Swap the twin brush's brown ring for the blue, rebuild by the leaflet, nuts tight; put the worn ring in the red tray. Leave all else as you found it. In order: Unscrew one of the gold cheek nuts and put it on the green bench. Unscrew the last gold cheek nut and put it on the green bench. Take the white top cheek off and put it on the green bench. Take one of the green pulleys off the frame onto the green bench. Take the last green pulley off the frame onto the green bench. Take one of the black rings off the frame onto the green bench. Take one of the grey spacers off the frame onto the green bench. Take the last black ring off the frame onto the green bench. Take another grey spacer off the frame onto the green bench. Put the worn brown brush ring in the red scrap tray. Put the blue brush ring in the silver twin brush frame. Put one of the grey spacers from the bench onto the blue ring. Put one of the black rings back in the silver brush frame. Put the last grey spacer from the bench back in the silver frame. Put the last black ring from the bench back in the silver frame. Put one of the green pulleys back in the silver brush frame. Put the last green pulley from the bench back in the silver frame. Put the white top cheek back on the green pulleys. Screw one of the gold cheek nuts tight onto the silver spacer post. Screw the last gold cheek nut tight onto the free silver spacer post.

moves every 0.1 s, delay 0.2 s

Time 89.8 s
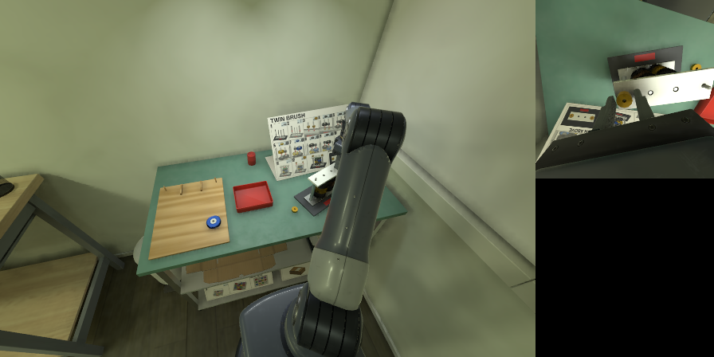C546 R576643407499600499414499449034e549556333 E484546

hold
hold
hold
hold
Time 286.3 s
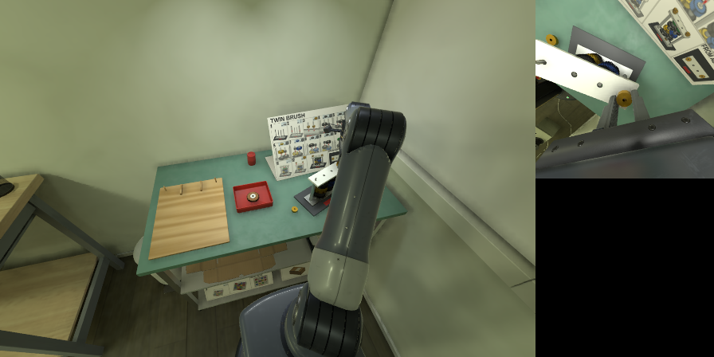C546 R577641406500600500543500590026e551555331 E484546

R500500502500559499500
R500500502500559499500
R500500502501559499500
R500500502501559499500
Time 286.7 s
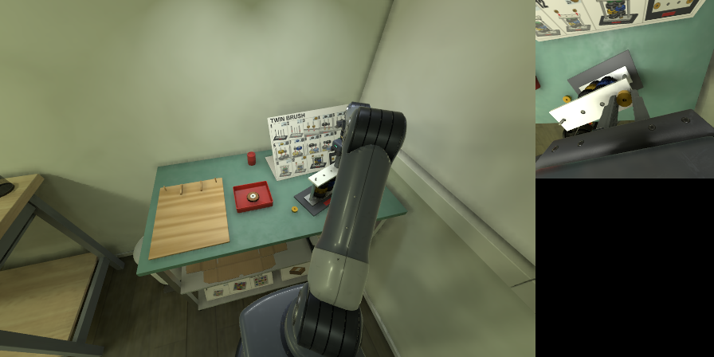C546 R577641406500600499597500526026e551555332 E484546

R500500502501558499500
R501500502501559499500
R501500502501559499500
R501500501501558499500
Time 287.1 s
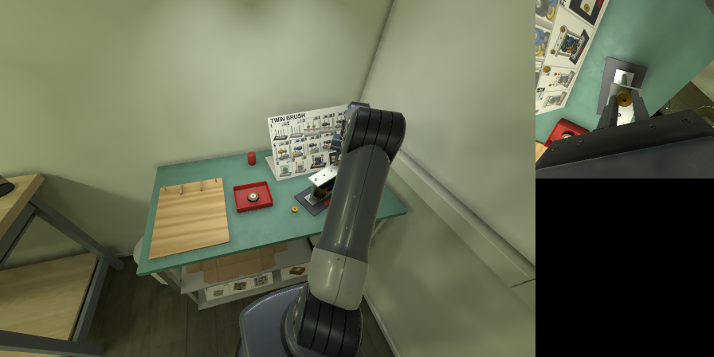C546 R577641406500600499582500442025e551555332 E484546

R501500501501558499500
R501500501500558499500
R501500501500558499500
R501500500500559499500
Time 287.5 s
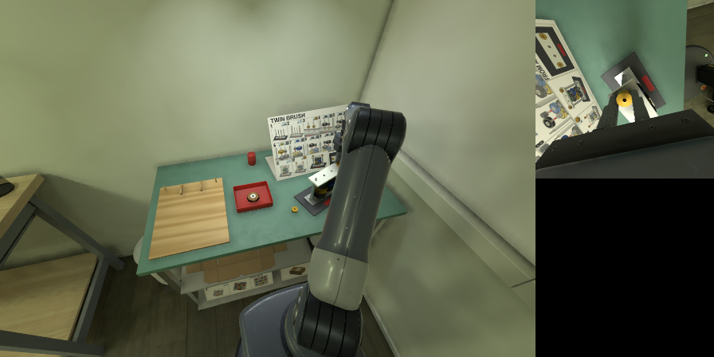C546 R576643407499600500508500400026e550556333 E484546

R501500500500558499500
R501500500500559499500
R501500499500558499500
R501500499500555499500
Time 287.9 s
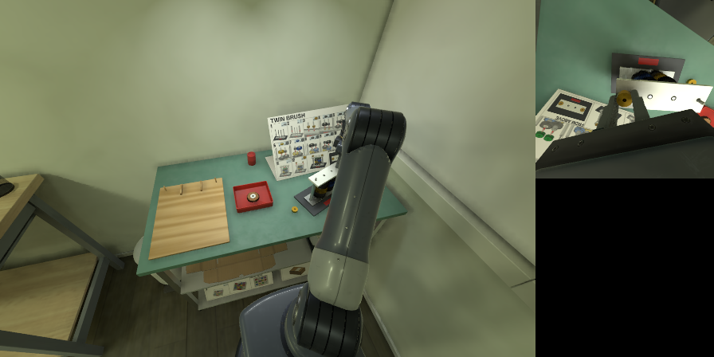C546 R576643407500600500420500439026e549556333 E484546

R501500499500545500500
R500500499500532500500
R500499499500518499500
hold
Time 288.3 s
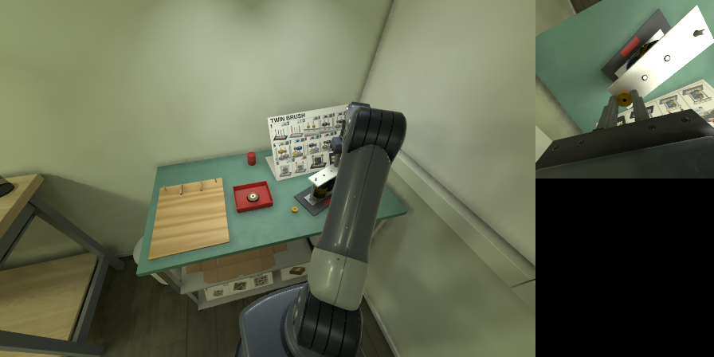C546 R576643407500600500400500503026e550556332 E484546

hold
hold
R500499499500500500515
R500499499500500500509
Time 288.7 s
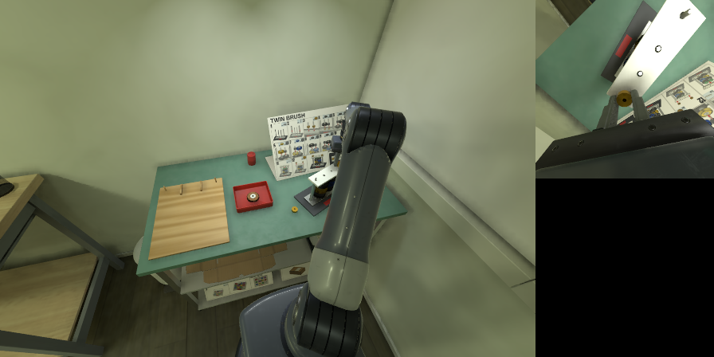C546 R576643407500600500400500508025e549556332 E484546

hold
hold
R500500499500493500500
R500500499500482500500
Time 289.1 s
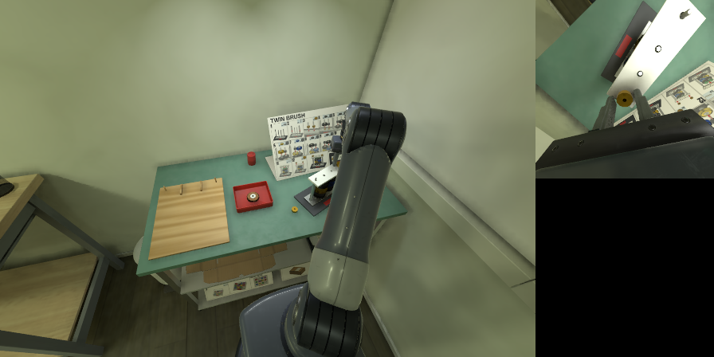C546 R576643407500600500400500508034e549556332 E484546

R500499499500468500500
R500499499500453500500
R500499499500446500500
R500499499500443500500
